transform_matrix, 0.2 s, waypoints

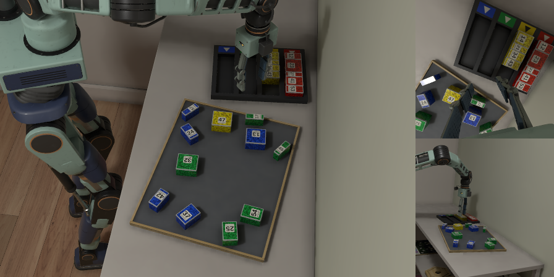R 542 -177 96, 0 0 -100, 94 34 0, 62. Base. Camera 113 -1249 1288, 17 59 -79, 97 -25 2
matrix: -0.343 0.939 0.002 0.542 0.939 0.343 -0.004 -0.177 -0.005 0.000 -1.000 0.096; gripper: 0.062
base: 0.000 0.000 0.000

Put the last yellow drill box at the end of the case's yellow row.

matrix: -0.615 0.788 -0.004 0.503 0.788 0.615 -0.001 -0.203 0.002 -0.003 -1.000 0.095
